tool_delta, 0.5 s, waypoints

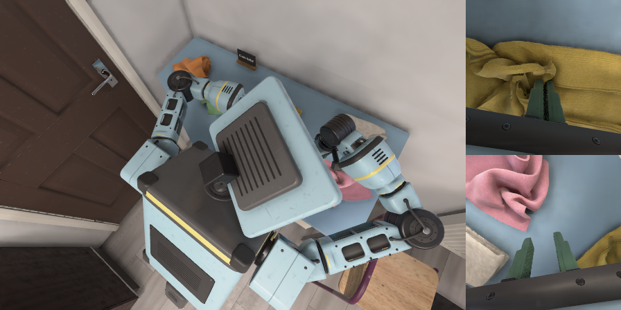R 237 784 306, 0 100 0, -95 0 -32, 31. L 15 899 466, 1 100 0, 59 0 81, 3. Base. Camera 1746, -10 92 38, 99 10 0

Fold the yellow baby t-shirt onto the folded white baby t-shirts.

L502500466500500509501 B500500500
